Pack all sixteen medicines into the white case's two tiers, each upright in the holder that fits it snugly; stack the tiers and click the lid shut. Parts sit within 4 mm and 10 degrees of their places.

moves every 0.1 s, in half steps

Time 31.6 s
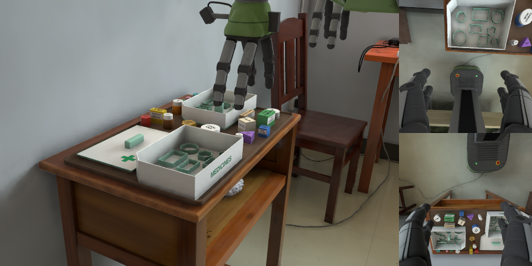C522 R571528473500600500453500412126t518426647i518574647m482574647r482426647e626493427 L520543420500600500547500588126t518574647i518426647m482426647r482574647e566496360

R501498497 L501498497
B503498500
B512493499
B525486498
R496504508 B536479496
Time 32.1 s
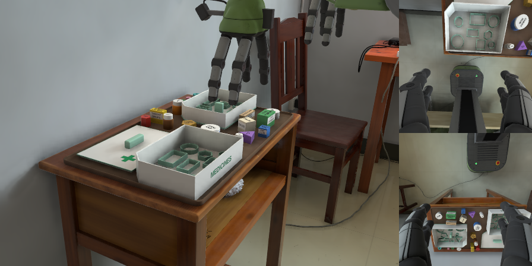C522 R568526479500600501452500412126t518426647i518574647m482574647r482426647e623493432 L517542425500600501548499588126t518574647i518426647m482426647r482574647e563496365

B544474495
B548471495
B550470496
B547472496
L506496494 B542475496
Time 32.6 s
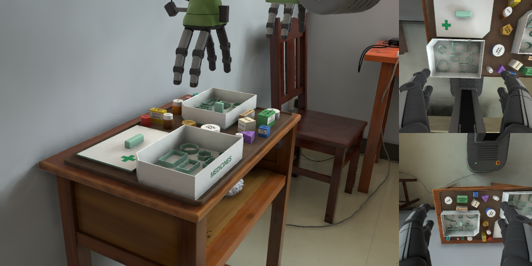C522 R554528506500600499451500413126t518426647i518574647m482574647r482426647e609493458 L502544453500600499549500587126t518574647i518426647m482426647r482574647e547496391

B533480497
B523487498
B511494499
hold
hold
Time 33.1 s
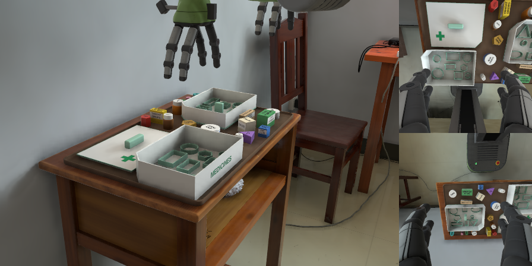C522 R549528517500600500450500413126t518426647i518574647m482574647r482426647e604492468 L497544464500600500550500587126t518574647i518426647m482426647r482574647e541496402

hold
hold
hold
hold
hold
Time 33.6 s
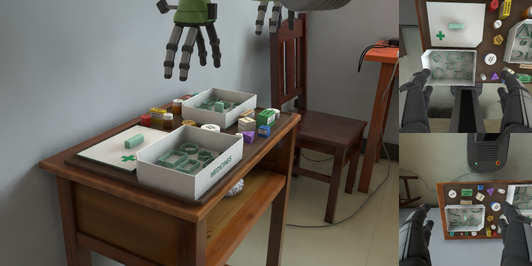C522 R549528516500600500450500413126t518426647i518574647m482574647r482426647e603493468 L497543464500600500550500587126t518574647i518426647m482426647r482574647e541496403

hold
hold
R501498508 L514498508505504502500
R498502529e485494516 L523500523508510505500t500497500i500503500m500503500r500497500
R498504548e480486522 L536502540512516509500t500492500i500509500m500509500r500491500
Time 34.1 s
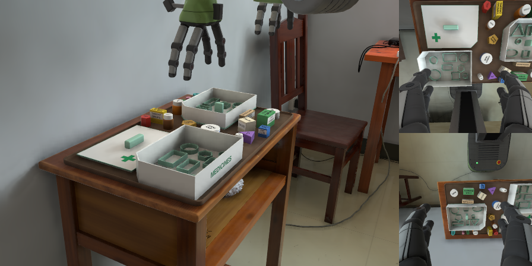C522 R549528520500600500450500413126t518426647i518574647m482574647r482426647e602492470 L500543467497600504554498584126t518572647i518428647m482428647r482572647e542497402

R501504561e478482527 L549502552517520511500t500488500i500512500m500512500r500488500
R508506576e478478534 L563502567521524516500t500490500i500511500m500511500r500489500
R517508583e478482540 L575500577525528521500t500492500i500511500m500511500r500489500e518514496
R536508583e489492523 L581500583525532523500t500494500i500511500m500511500r500489500e531520493
R553510574e498502530 L582502585526532525500t500495500i500511500m500511500r500489500e518512496
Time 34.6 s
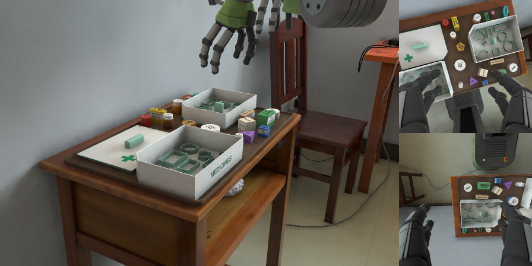C522 R553530540500600499450499413126t518426647i518574647m482574647r482426647e597487479 L516544486485596523572495569096t518558647i518445647m482445647r482555647e550502401

R561510550 L575500577523528523500t500494500i500511500m500511500r500489500
R558506526 L564500566521524522500t500493500i500511500m500511500r500489500
R537504508 L551502552517520517500t500492500i500511500m500511500r500489500
L537500538513514512500t500491500i500512500m500512500r500488500
R501498496502500499500 L518498519507508508500t500491500i500512500m500512500r500488500
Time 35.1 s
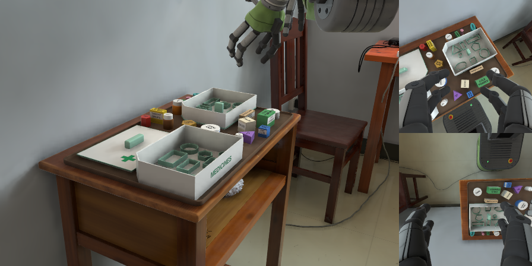C522 R564532547500600500450500413126t518426647i518574647m482574647r482426647e599488481 L532544504475587542586500552065t518545647i518464647m482464647r482536647e555504402

L506500504t500491500i500505500m500505500r500495500
Lt500490500i500505500m500505500r500495500
Lt500489500
Lt500493499i500514497m500514497r500486497
Lt500498500i500502500m500502500r500498500
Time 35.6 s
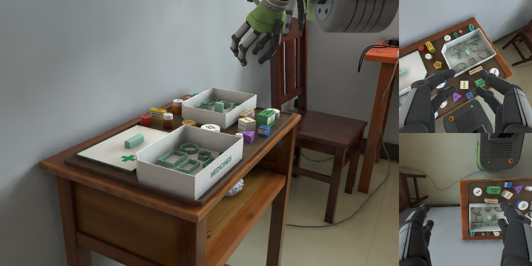C522 R564532547500600500450500413126t518426647i518574647m482574647r482426647e599488481 L532544505474587543586500551039t518531647i518476646m482476646r482525646e555504402

L501498496t500498500
R502496495 L500498494i500495501m500495501r500505501
hold
hold
hold
R501502497 L501502497
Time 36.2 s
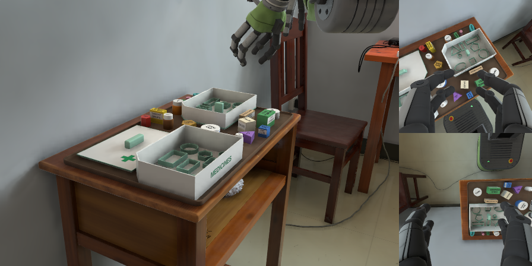C522 R564532547500600500450500413126t518426647i518574647m482574647r482426647e599488480 L532544504474587543586500551042t518529647i518471647m482471647r482529647e555504402

R501512497 L501512497
R499524498e500524500 L501526497e500530500
R499538498e500540500 L499538498e501550502
R501550497e500550500 L499548498e500554500
R501550497e500550500 L499550498e500548500
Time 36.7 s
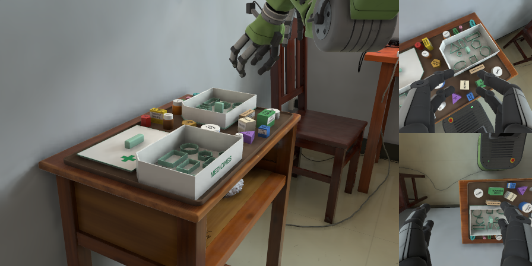C522 R564539547500600500450500413126t518426647i518574647m482574647r482426647e599496480 L532551504474587543586500551042t518529647i518471647m482471647r482529647e555512402

R501546497e500548500 L501548497e499546498
R501540497e500544500 L501542497e500544500
R501540497e500544500 L501540497e500542500
R501540496e500542500 L501538497e500542500
R499540498e500542500 L501540497e500544500
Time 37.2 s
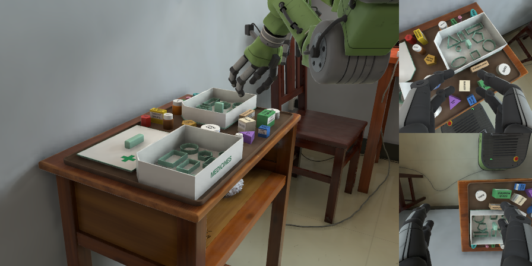C522 R564552547500600500450500413126t518426647i518574647m482574647r482426647e599508480 L532564504474587543586500551042t518529647i518471647m482471647r482529647e555524402

R499540498e500542500 L501540497e500544500
R501540497e500544500 L501542497e500544500
R501536497e500542500 L501538497e500542500
R501528497e499536503 L501528497e501538502
R501514497 L499512498e499524503
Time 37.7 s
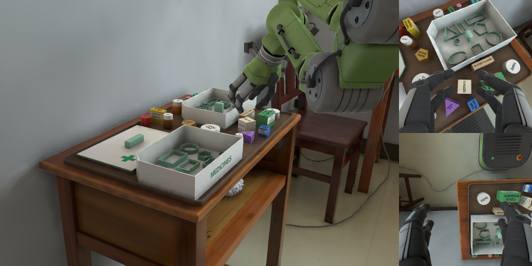C522 R564563547500600500450500413126t518426647i518574647m482574647r482426647e599520480 L532575504474587543586500551042t518529647i518471647m482471647r482529647e555536402

L499502498
hold
hold
hold
hold
L498508501
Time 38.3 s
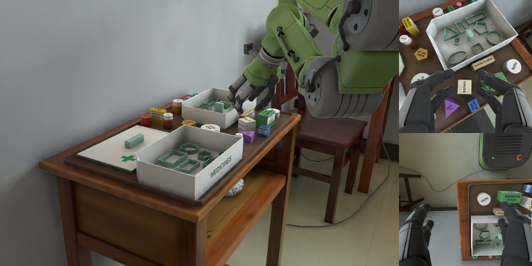C522 R564564547500600500450500413126t518426647i518574647m482574647r482426647e599520480 L532576504474587543586500551042t518529647i518471647m482471647r482529647e555537402

L494518502
L496526501
L500528500
L501526497
L501520497
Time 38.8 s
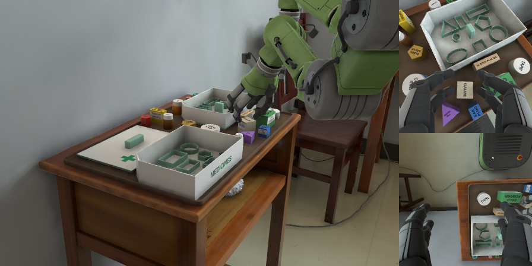C522 R564564547500600500450500413126t518426647i518574647m482574647r482426647e599520480 L531583505474587543586500551042t518529647i518471647m482471647r482529647e555538402

L501514497
L501508497t500497500i500503500m500503500r500497500
Lt500495500i500505500m500505500r500495500
Lt500495500i500505500m500505500r500495500
Lt500495500i500505500m500505500r500495500
